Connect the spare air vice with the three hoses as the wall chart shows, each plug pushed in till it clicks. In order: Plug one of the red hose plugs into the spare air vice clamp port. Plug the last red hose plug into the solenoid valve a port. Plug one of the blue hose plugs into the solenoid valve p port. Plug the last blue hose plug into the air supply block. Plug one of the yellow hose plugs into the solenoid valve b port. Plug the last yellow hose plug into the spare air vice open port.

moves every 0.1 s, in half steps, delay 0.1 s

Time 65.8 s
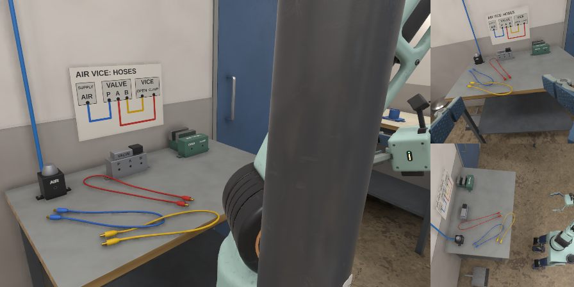C518 R564554403427530562563495577138e561469338

hold
B500499500
B501496500
B503493500
B505489499
B506485499
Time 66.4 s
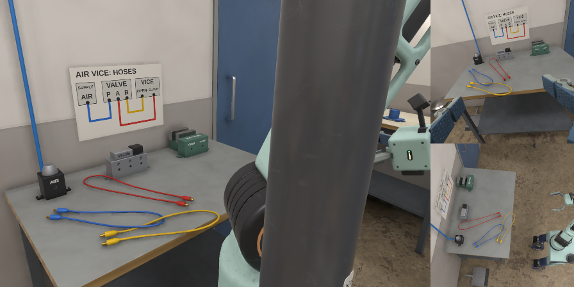C518 R565554405427530562563495577138e561469339

B507482499
B508479499
B510476498
B511473498
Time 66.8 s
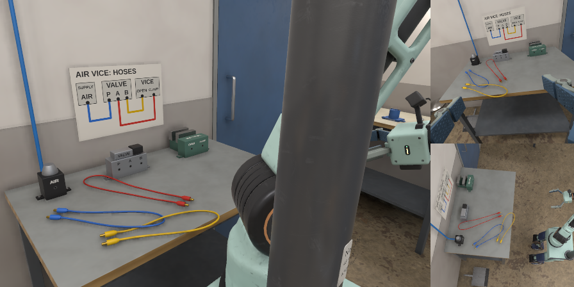C518 R568554412427530562564495577138e565469347

B512470498
B513468498
B513466498
B514465498
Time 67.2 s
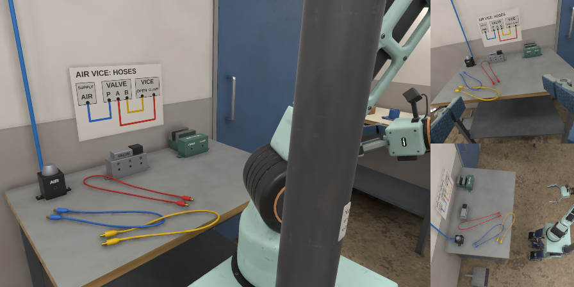C518 R575554426428530563564495577138e572469363

B515463498
B515462498
B515461498
B515461498
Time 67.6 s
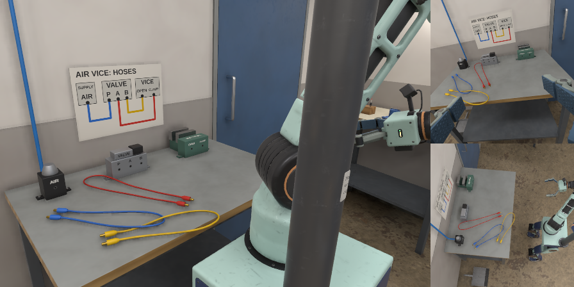C518 R581554440428530563565495576138e577469374

B515461497
B515462497
B515462498
B515464498
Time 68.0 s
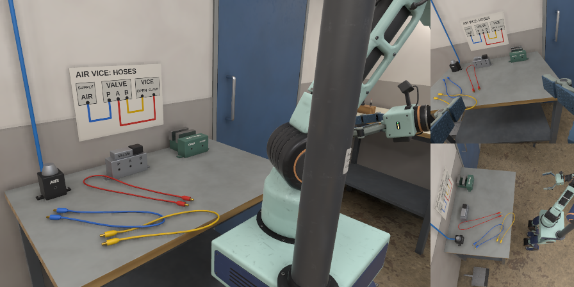C518 R590554456429530563565495576138e585469391

B514465498
B513467498
B513468498
B512471498
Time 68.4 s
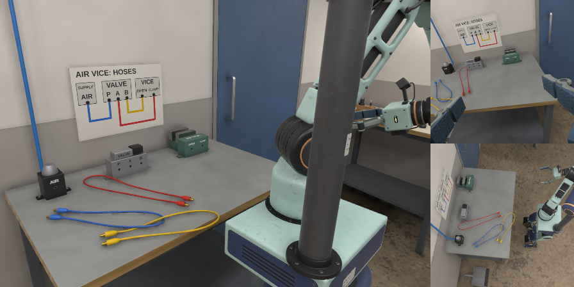C518 R597554471429530564566495575138e592469406

B510474499
B509476499
B508479499
B507483499
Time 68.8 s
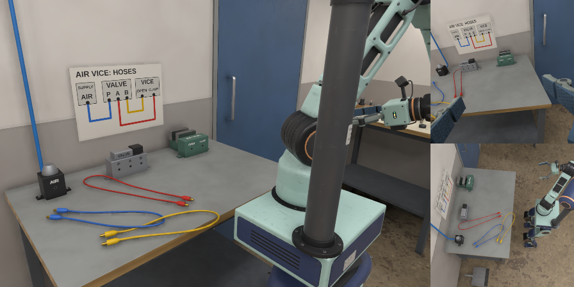C518 R603554482429530564566495575138e597469417

B506487499
B504490499
B502493499
hold
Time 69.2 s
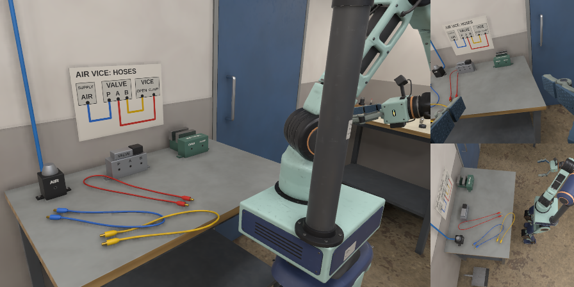C518 R606554488429530564566495575138e600469423

hold
hold
hold
hold
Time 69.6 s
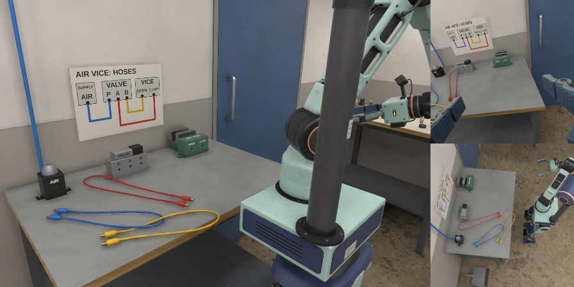C518 R606554488430530564566495575138e600469423

R490504500498494500460
R480508499499486498460
R471512499497480497460
R464514497497476495460
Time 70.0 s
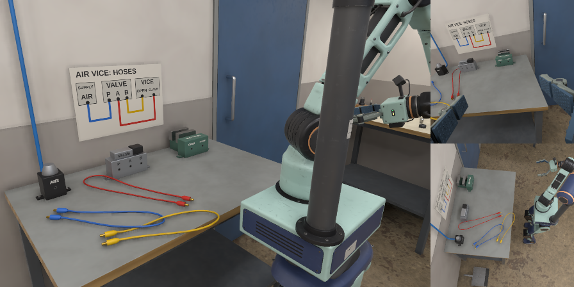C518 R604555488427531561562495578126e601469424

R453518497495470495460
R445520497496464493460
R443520496496462493460
R443522496496462493460
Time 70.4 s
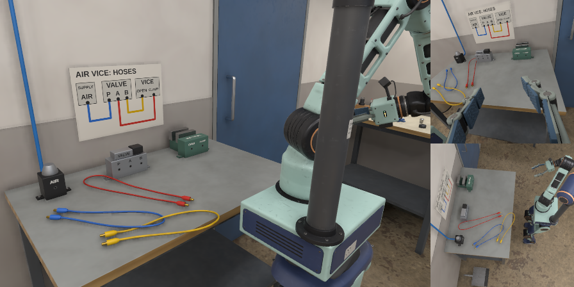C518 R595559488417535542544495590069e601470429

R445522497498462491500
R445522497498462491500
R445520497498462491500
R444520494498462491500
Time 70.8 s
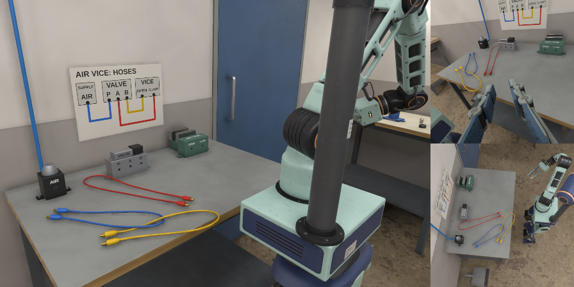C518 R582564487410541516516495599029e601471435

R444522494500462492500e493504527
R443522496500462492500e493506527
R445520497500464492500
R445520497500464492500
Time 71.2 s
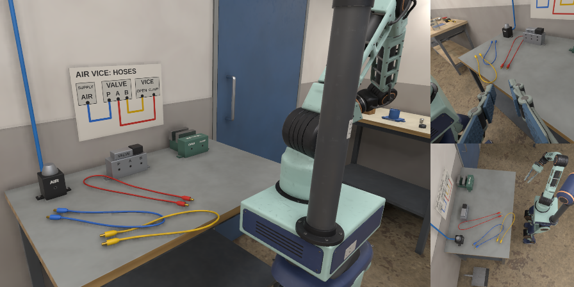C518 R570568486412547490486496599029e599472442

R445522497502462490500
R447522497504462491500
R447520497504464493500
R445520497504464493500
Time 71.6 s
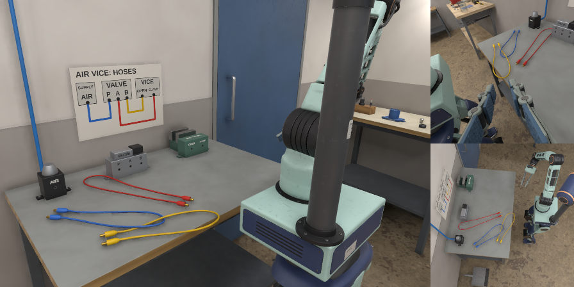C518 R557573485423553464456496590029e594474452

R445520499504462493500
R445520499506462493500
R445522497506464493500
R445522497506464493500e476512539
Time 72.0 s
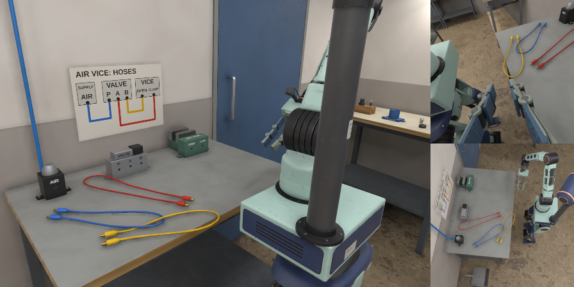C518 R546577484437557448434497575029e590475459

R445520497508462494500
R445520497507462496500
R445520497507464496500
R445522499507464496500
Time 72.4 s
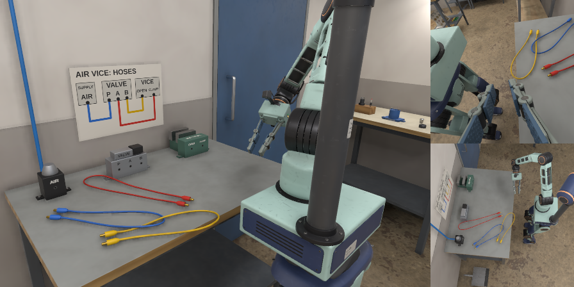C518 R535582484457563435416497553029e583478468

R447522499509464496500
R447522497509464496500
R445520497509462498500
R445520497509462498500
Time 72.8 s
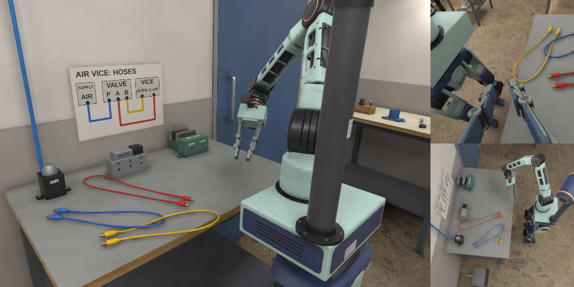C518 R522587483481568429403498524029e570483479

R445522499509462498500e449524531
R445522499508462500500
R445520499508464500500
R445520497510464500500
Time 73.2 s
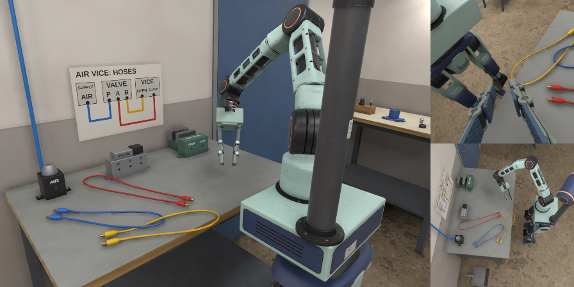C518 R511591483500571430400498499029e561488484

R445522497510462502500
R447522499510462502500
R447522499510464502500
R445522497510464502500
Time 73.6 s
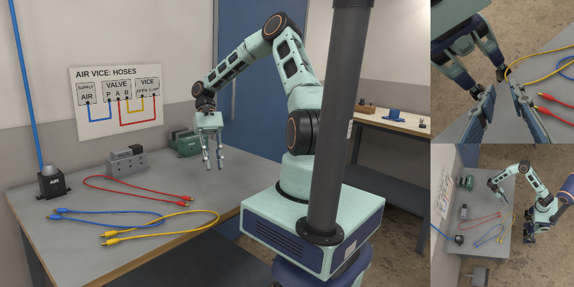C518 R500596483518576437404499470029e547493487

R447522499509462504500
R445524499507462504500e441530504
R445524499507462504500
R445526499509462506500
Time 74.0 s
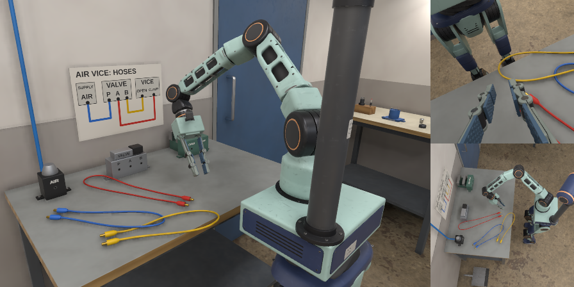C518 R488601483533580449417499445029e533499488

R445526499509464506500
R447528499507464506500
R445532499506462508500
R449530498506464508500
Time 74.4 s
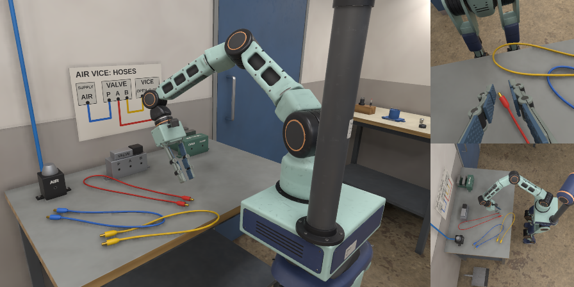C518 R476607482542583464436500423029e520505487

R469518499505478505500
R489506502
hold
hold
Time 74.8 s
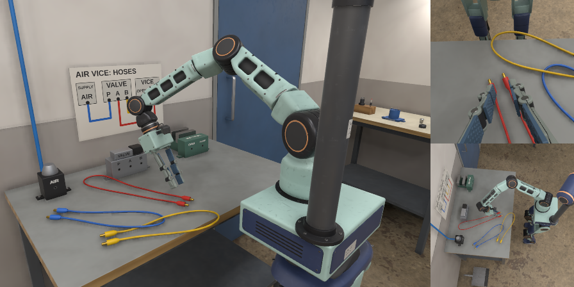C518 R469611482545586474450500414029e513508484

R480514499501486502500
R463526499503474505500
R466526498501478502500
R480516499501486502500
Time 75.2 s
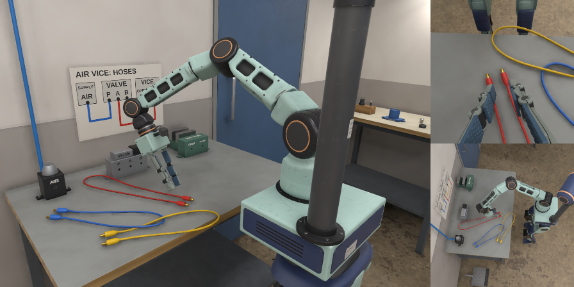C518 R465614482545587479458500409029e509511483

R492508500e496510501
hold
hold
R500500500
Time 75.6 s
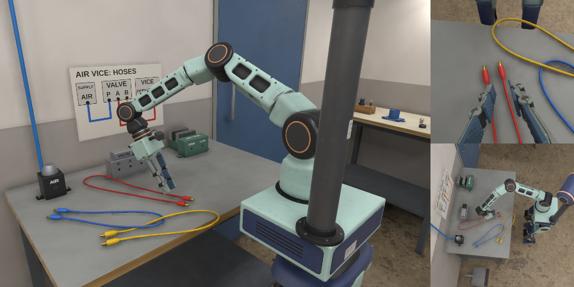C518 R462616482546587482464500407029e506514483

hold
R507506498
R514512493
R526520488
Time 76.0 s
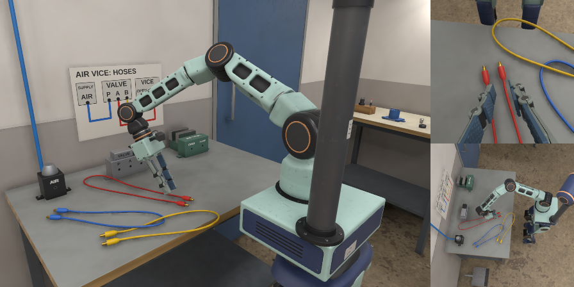C518 R463617482546587482464500407029e507513483

R533528483
R530532487
R523530491
R516524494
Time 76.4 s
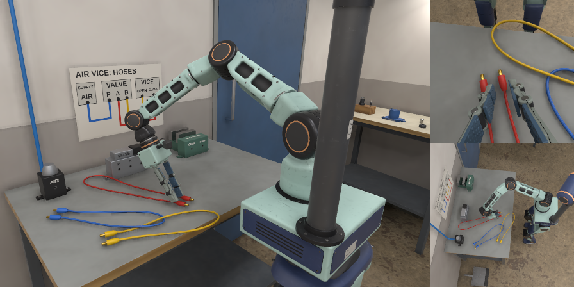C518 R469623479546587482464500407029e509512484

R512518495
R505512497
hold
R500502500
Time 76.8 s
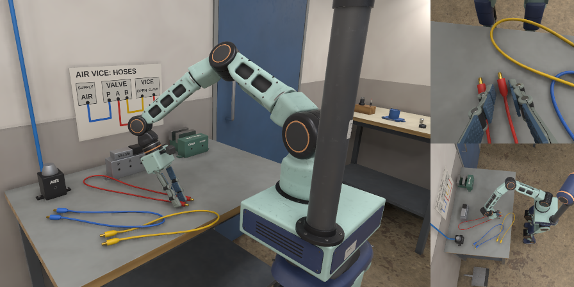C518 R471626478545587482464500407029e510513485

R500502500500500500471
hold
hold
hold
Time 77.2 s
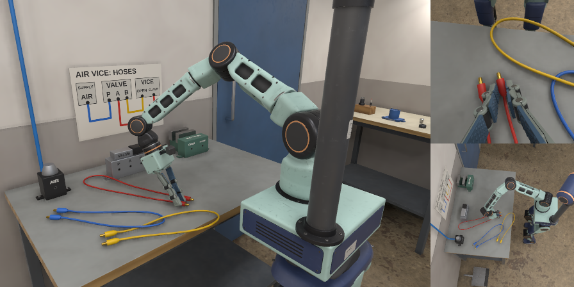C518 R471626478546587482464500407015e510513485

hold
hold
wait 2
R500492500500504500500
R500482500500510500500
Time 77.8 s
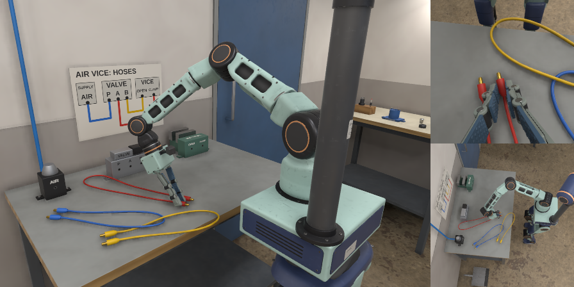C518 R471626478545587482464500407015e510513485

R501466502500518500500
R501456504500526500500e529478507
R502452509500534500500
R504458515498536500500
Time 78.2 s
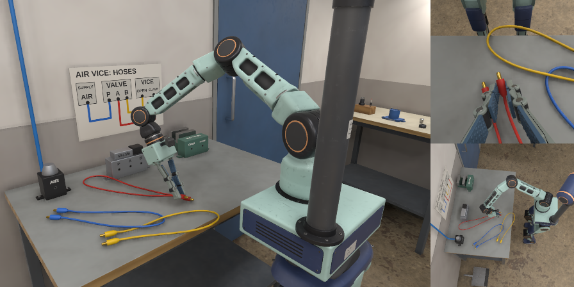C518 R471619479542588476449500414016e513509485

R507464522498538500500
R510472527500538500500
R511480531500538500500
R512486536500536500500
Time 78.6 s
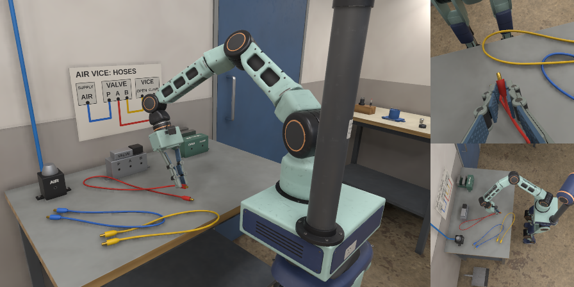C518 R473611484533588465427500432015e521505487

R513492540500536500500
R514496543500538500500
R515500547500538500500
R515500547500538500500e536508519
